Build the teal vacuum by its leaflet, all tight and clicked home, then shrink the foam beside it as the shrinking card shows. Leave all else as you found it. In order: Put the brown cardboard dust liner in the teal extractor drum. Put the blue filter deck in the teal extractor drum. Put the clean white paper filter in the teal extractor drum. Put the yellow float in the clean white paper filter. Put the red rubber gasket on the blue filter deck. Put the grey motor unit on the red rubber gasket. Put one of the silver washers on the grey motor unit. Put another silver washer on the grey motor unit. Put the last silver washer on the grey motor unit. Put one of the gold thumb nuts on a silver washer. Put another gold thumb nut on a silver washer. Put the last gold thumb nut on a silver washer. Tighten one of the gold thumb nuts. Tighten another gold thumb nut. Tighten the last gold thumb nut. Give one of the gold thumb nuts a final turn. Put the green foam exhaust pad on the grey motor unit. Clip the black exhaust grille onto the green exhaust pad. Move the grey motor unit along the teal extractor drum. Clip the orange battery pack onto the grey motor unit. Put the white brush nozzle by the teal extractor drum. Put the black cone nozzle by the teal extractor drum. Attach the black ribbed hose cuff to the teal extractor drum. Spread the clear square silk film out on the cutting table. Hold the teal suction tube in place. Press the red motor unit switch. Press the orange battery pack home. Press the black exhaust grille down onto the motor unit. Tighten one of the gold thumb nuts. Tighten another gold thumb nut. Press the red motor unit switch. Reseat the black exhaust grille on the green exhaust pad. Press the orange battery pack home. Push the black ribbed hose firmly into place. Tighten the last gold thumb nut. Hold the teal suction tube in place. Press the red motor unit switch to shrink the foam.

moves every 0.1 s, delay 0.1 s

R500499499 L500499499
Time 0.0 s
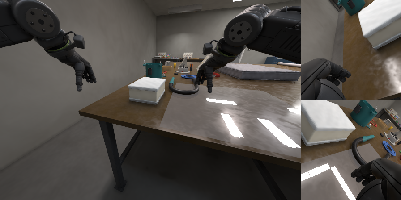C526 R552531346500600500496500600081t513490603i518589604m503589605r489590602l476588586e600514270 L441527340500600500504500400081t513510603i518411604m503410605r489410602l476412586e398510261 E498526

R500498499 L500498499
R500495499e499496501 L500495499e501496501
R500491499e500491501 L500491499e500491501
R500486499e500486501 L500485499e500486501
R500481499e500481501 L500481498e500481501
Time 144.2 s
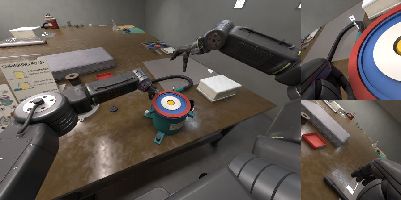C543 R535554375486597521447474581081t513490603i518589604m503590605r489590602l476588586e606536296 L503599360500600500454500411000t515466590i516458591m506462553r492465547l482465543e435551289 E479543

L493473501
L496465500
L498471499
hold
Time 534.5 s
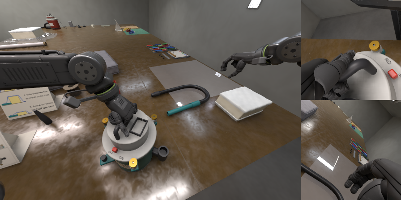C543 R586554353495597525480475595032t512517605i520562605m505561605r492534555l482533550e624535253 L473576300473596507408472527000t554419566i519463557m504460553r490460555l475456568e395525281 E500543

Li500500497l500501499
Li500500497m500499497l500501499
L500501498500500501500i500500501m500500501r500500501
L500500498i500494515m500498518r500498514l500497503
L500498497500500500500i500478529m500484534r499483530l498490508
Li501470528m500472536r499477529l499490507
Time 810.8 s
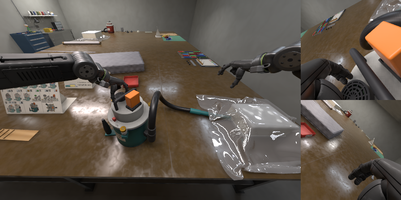C540 R586555351495597525481474595072t513497604i520581605m505581605r491534556l482533550e625544255 L463575346500600499441500419074t512503604i520417605m505417605r492466555l482467550e393522278 E500540

Lt500501500
Lt500493500i500505500m500505500
hold
Li500505500
Lt500494500i500505500m500505500
Lt500494500i500505500m500505500
Lt500494500i500505500m500505500
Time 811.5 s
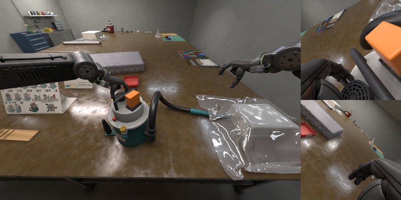C540 R586555351495597525481474595072t513497604i520581605m505581605r491534556l482533550e625544255 L463575346500600499441500419061t513496604i520424605m505423605r492466555l482467550e393522278 E500540

Lt500499500i500505500m500505500
Li500505500m500505500
Lt500498500i500501500m500501500
Lt501481499i500507500m500507499r500500499l501500499
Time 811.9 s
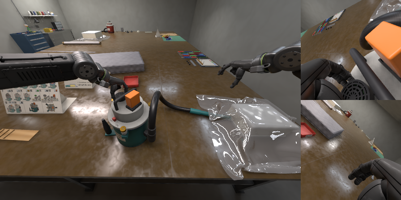C540 R586555351495597525481474595072t513497604i520581605m505581605r491534556l482533550e625544255 L463575346500600499441500419054t513495604i520429605m505428606r492466555l482467550e393522278 E500540

Lt502465493i499514499m500514497r500500497l501500498
Lt504456487i498520497m500520495
L500500499i498521497l501500498
Lt504458486i498523496m500522494r500500498l501500498
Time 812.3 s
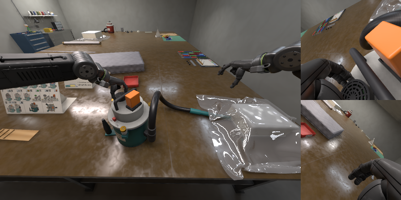C540 R586555351495597526481474595072t513497604i520581605m505581605r491534556l482533550e625544255 L463575346500600499441500419050t512491604i520429605m505428605r492466553l482467548e394522278 E500540

Lr500500498
Lr500500498l500500498
hold
Lr500500498l500500498
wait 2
L500498499r500499498l500499499
L500497499
hold
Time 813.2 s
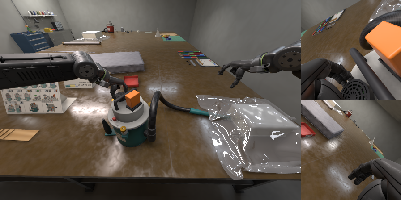C540 R586555352495597525481474595072t513497604i520581605m505581605r491534556l482533550e625544255 L463575346500600499441499419050t512491605i520429606m505429605r492466548l482467544e394522278 E500540

L500497499
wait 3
L500495499
L500494499
Lt505458486r500499499l500499499
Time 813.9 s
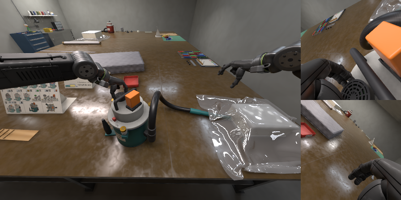C540 R586555351495597525481474595072t513497604i520581605m505581605r491534556l482533550e625544255 L463574346500600499441500419049t512491605i520429606m505429605r492466548l482466544e393522278 E500540

L500498499
hold
hold
Lr499499500
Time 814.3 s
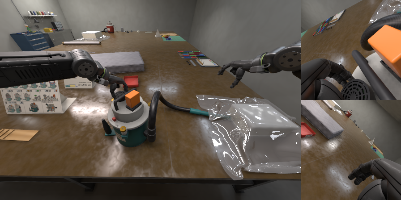C540 R586555351495597526481474595072t513497604i520581605m505581605r491534556l482533550e625544255 L463573346500600499441500419050t513491605i520429606m505429605r492465547l482465543e394522278 E500540

hold
L500493498
L500482498
L500472499
L500467499
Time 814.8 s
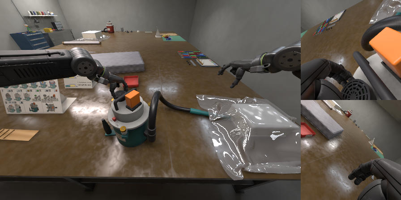C540 R586555351495597525481474595072t513497604i520581605m505581605r491534556l482533550e625544255 L463571346500600499441500419049t513491605i520429606m505429605r491464547l482465543e394521277 E500540

L499471499
L499482498
hold
hold
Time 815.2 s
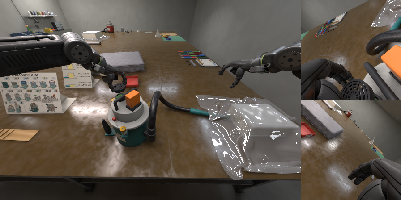C540 R586555351495597526481474595072t513497604i520581605m505581605r491534556l482533550e624544255 L463562346500600499441500419049t513491605i520429606m505429605r491464547l482465543e394519277 E500540

hold
L499508499501500500500e501500500
L499518499e500502501
L499525499
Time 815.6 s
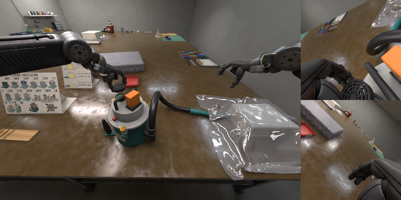C540 R586555351495597525481474595072t513497604i520581605m505581605r491534556l482533550e625544255 L463562346500600500441500419049t513491605i520429606m505429605r491464547l482465543e394519276 E500540

L499526499
L499521499
L499515499
L500510499
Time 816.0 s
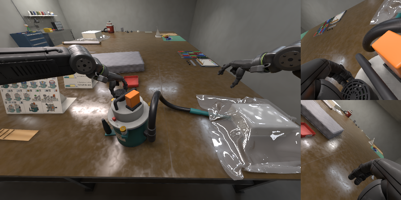C540 R586555351495597525481474595072t513497604i520581605m505581605r491534556l482533550e625544255 L463571346500600500441500419049t513491605i520429606m505429605r491464547l482465543e394521277 E500540

L500507498
L500505498
hold
L499504499
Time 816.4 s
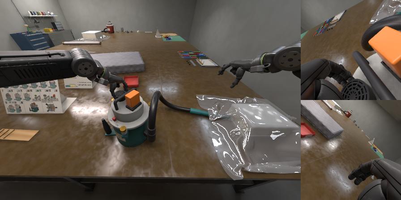C540 R586555352495597526481474595072t513497604i520581605m505581605r491534556l482533550e624544255 L463572347500600500441500419049t512491605i520429605m505429605r491464547l482465543e393522278 E500540

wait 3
L499501499
L499499499
hold
L498501498
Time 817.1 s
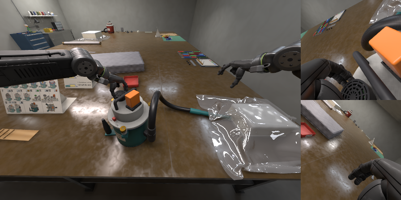C540 R586555352495597525481474595072t513497604i520581605m505581605r491534556l482533550e624544255 L463572347500600500441500419049t513491605i520429605m505429605r491464547l482465543e394522278 E500540

L498503497
L499504498
L499503498
hold
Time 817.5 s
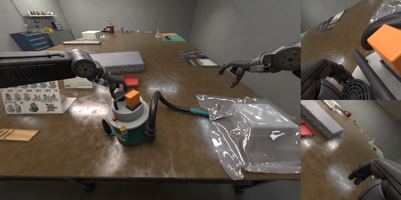C540 R586555352495597525481474595072t513497604i520581605m505581605r491534556l482533550e624544255 L463573346500600500441500419049t513491605i520429606m505429605r491464547l482465543e393522277 E500540

hold
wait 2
L499502499
L499505499
L499507499
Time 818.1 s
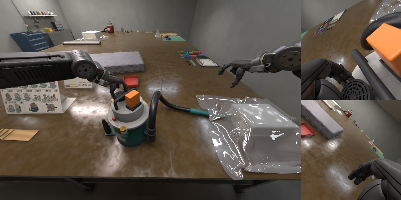C540 R586555351495597526481474595072t513497604i520581605m505581605r491534556l482533550e625544255 L463574346500600500441500419049t513491605i520429606m505429605r491464547l482465543e393522277 E500540

L500507499
L499508499
L499509499
L499509499
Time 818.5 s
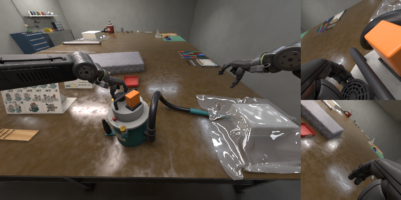C540 R586555352495597526481474595072t513497604i520581605m505581605r491534556l482533550e625544255 L463575347500600500441501419049t513491605i520429605m505429605r491464547l482465543e393523278 E500540

L499509499
L499509499
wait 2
L499505499
L499502499
L499499499e501496499
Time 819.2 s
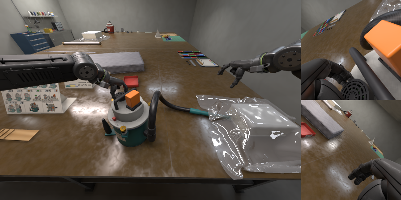C540 R586555352495597526481474595072t513497604i520581605m505581605r491534556l482533550e624544256 L463575347500600500441500419049t513491605i520429605m505429605r491464547l482465543e393523279 E500540

L499496498
L499496498
hold
hold
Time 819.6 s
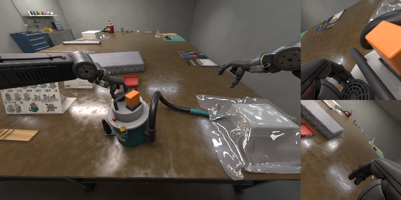C540 R586555351495597525481474595072t513497604i520581605m505581605r491534556l482533550e624544255 L463575346500600500441500419049t513491605i520429605m505429605r491464547l482465543e393522277 E500540

L499496498501500500500
L499495498
hold
hold
hold
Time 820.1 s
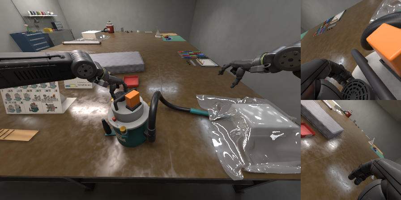C540 R586555351495597526481474595072t513497604i520581605m505581605r491534556l482533550e625544255 L463573346500600501441500419049t513491605i520429605m505429605r491464547l482465543e393522277 E500540

hold
L500500499
L500501499
L500503499t503457485i498522496
L499506499
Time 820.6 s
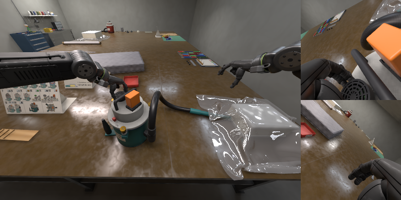C540 R586555351495597525481474595072t513497604i520581605m505581605r491534556l482533550e625544255 L463574346500600501441500419049t513491605i520429605m505429605r491464547l482465543e393522277 E500540

L499507499
L499507499
L499509499
L499509499
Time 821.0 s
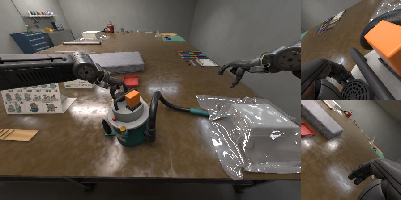C540 R586555352495597526481474595072t513497604i520581605m505581605r491534556l482533550e624544255 L463575346500600501441501419049t512491604i521429605m505429605r491464547l482465543e393523278 E500540

L499509499
hold
hold
L499505499
L499502499
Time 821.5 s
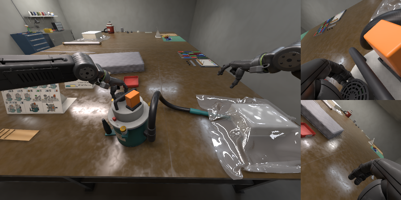C540 R586555352495597526481474595072t513497604i520581605m505581605r491534556l482533550e624544256 L463575347500600501441501419049t512491604i521430605m505429605r491464547l482465543e393523279 E500540

L499499499
L499496499
hold
hold
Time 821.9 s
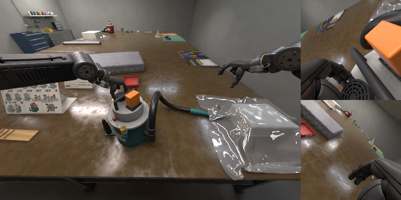C540 R586555352495597525481474595072t513497604i520581605m505581605r491534556l482533550e625544255 L463575346500600500441500419049t512491604i521430605m505429605r491464547l482465543e393522278 E500540

hold
Lt503467492i498517498m500516496
Lt501488499i499506500m500506499
Lt500501500i500499500m500499500
Lt500501500i500499500m500499500
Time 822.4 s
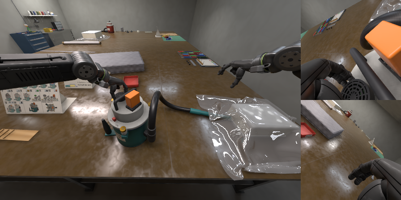C540 R586555351495597525481474595072t513497604i520581605m505581605r491534556l482533550e625544255 L463575346500600500441500419050t513492605i521429606m505428605r491464547l482465543e393522277 E500540

Lt500501500i500498500m500498500
Lt500501500i500498500m500498500
Lt500505499i500495500m500495500r500501501l500500501
Lt500510499i499490500m500490500r500502503l501502502
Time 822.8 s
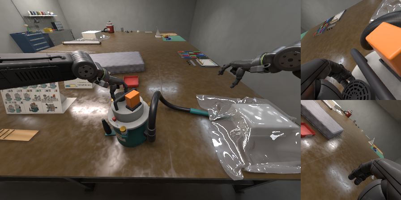C540 R586555351495597526481474595072t513497604i520581605m505581605r491534556l482533550e625544255 L463574346500600501441500419056t512494604i521427606m505426605r491464547l482465543e393522277 E500540

Lt500510500i499490500m500490500r500501505l500502504
Lt500506501i499495500m500494500l500501503
Lt500501501i500501500m500500499r500500502l500500502
Lm500503500r500500502l501500501
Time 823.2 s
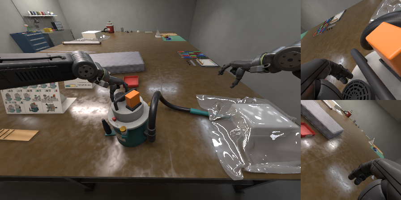C540 R586555351495597525481474595072t513497604i520581605m505581605r491534556l482533550e625544255 L463574346500600500441500419076t512505604i520416606m505416606r491466551l482467546e393522277 E500540

L499501499l501500501
Lm500501500r500500502l500500501
L499501499r500500502l500500501
Ll500500501
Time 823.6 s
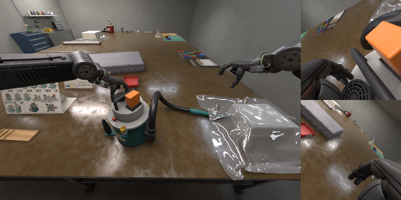C540 R586555351495597525481474595072t513497604i520581605m505581605r491534556l482533550e625544255 L463575346500600500441500419073t512504605i520418606m505418605r491466554l482467548e393523278 E500540

Lt500499500l500500501
L500494498r500500501l500500501
L500486498
L499475498l501500501
L499467499e504489496
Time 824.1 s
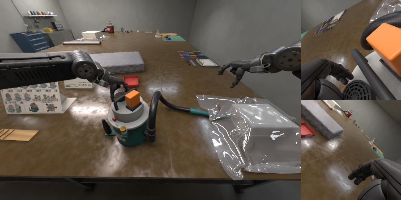C540 R586555351495597525481474595072t513497604i520581605m505581605r491534556l482533550e625544255 L463573346500600500441500419072t512503605i520418606m505418605r491466555l482467549e393522277 E500540

L499461498e505487495
L500461498e506487496
L500471498
hold
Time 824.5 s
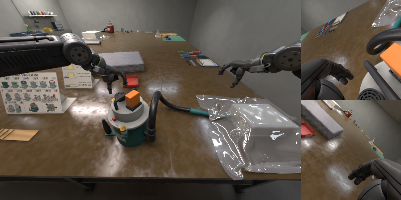C540 R586555351495597525481474595072t513497604i520581605m505581605r491534556l482533550e625544255 L463561346500600501441500419072t512503605i520418606m505418605r491466555l482467550e394518275 E500540

hold
hold
hold
L509494492500503500500t500501500i500499500m500499500
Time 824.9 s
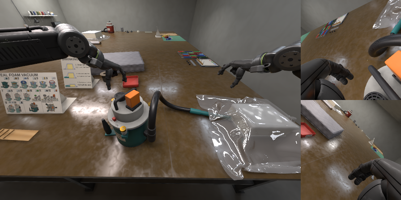C540 R586555351495597525481474595072t513497604i520581605m505581605r491534556l482533550e625544255 L463557346500600500441500419072t512503605i520418606m505418605r491466555l482467550e395517275 E500540

L519490485500505500500
L529491479
L533495475
L534499474e514485501
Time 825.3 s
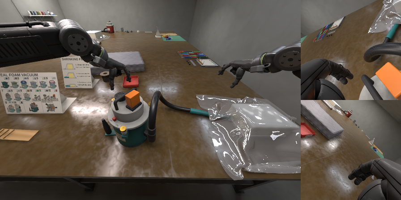C540 R586555351495597525481474595072t513497604i520581605m505581605r491534556l482533550e625544255 L469555341500600501438500422074t512504605i520417606m505418605r491466555l482467550e396515275 E500540

L533502475e515485501
L524510481e512490503
L514517487e506497504
L506520493e502502505
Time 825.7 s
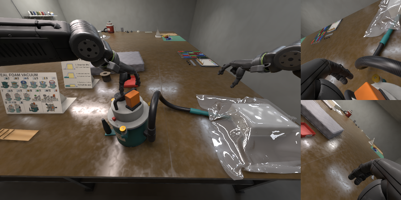C540 R586555352495597526481474595072t513497604i520581605m505581605r491534556l482533550e624544255 L480556334499600501438500422074t512504605i520417606m505418605r491466555l482467550e401510276 E500540

L501519497e500504505
L499517499e500505504
L499515499e500504504
L499510498
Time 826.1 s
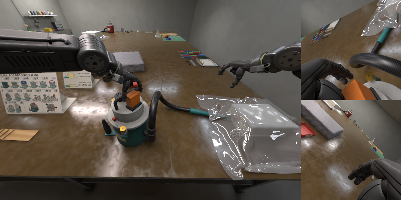C540 R586555351495597525481474595072t513497604i520581605m505581605r491534556l482533550e625544255 L481563333500600500438500422074t512504605i520417606m505418605r491466555l482467550e401511277 E500540

hold
L499501499
hold
hold
hold
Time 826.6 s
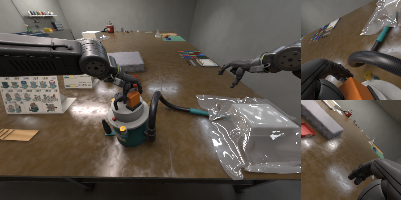C540 R586555351495597525481474595072t513497604i520581605m505581605r491534556l482533550e624544255 L481565333500600500438500422074t512504605i520417606m505418605r491466555l482467550e401512278 E500540

Lt500499500i500502500m500503500
Lt500497500i500504500m500505500
Lm500505500
Lt500497499i500503499m500505500
Lt500497499i500503499m500505500
Lt500497500i500504500m500505500
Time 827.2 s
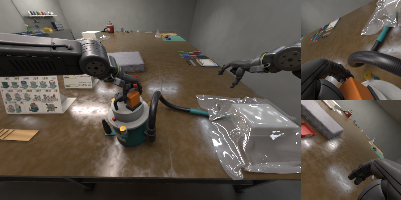C540 R586555351495597525481474595072t513497604i520581605m505581605r491534556l482533550e624544255 L481565333500600500438500422066t512500605i520422606m505423605r491466555l482467550e401512278 E500540

Lt500495500i500506500m500505500
Lt500494500i500506500m500505500
Li500505500m500505500
Lt500495500i500506500m500505500
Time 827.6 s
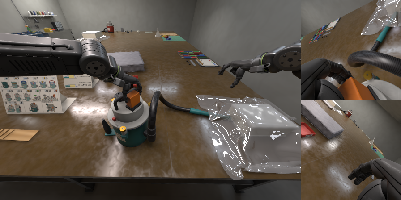C540 R586555351495597525481474595072t513497604i520581605m505581605r491534556l482533550e624544255 L481565333500600500438500422054t512495604i520428605m505429605r491466555l482467550e401512278 E500540

Lt500501500i500506500m501500500
Lt500492500i499504500m500503499
Lt502475497i499510499m500511498r500500498l500500499
Lt503460490i498518497m499518495l500500498
Lt504457487i498521496m499520494r500500497
Lt504457486i498523495m499522493l501500498
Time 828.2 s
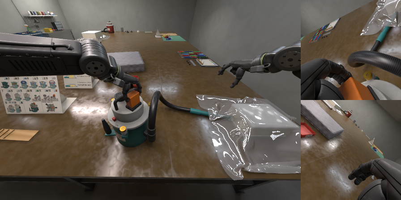C540 R586555351495597526481474595072t513497604i520581605m505581605r491534556l482533550e624544255 L481565333500600500438500422048t512492604i520431605m505431605r491466554l482467549e401512278 E500540

Lr500500498l501499498
L499499499r500500498
L499497499r500500498l500500498
L499496499
Lr500500498l500500498
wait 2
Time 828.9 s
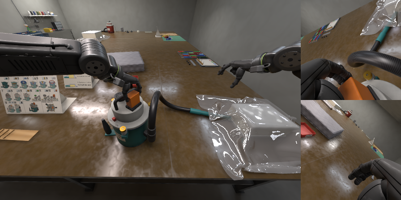C540 R586555351495597525481474595072t513497604i520581605m505581605r491534556l482533550e624544255 L481565333500600500438500422048t513492605i520431605m505431605r492466550l482466544e401512277 E500540

L499496499r500499498l500499499
hold
L499495499
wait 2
L500498498t502467492i499517497m500517496r500499499
